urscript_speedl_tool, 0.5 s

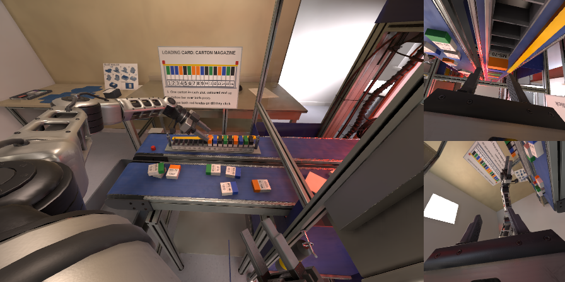R 90 317 111, -41 -26 88, -47 88 4, 57. L -23 380 540, 76 65 -4, 9 -5 99, 56. Base. Head 36 38. Camera 1372, 0 61 79, 100 0 0

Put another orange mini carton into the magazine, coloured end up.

speedl(in_tool([0.000, 0.000, 0.000, 0.00, 0.00, 0.00]), a=5) # right
rq_move(123) # right
speedl(in_tool([-0.130, -0.119, 0.056, -0.11, 0.17, 1.75]), a=5) # left
rq_move(125) # left
set_base([0.000, 0.000, 0.000])
set_head([0.00, 0.00])
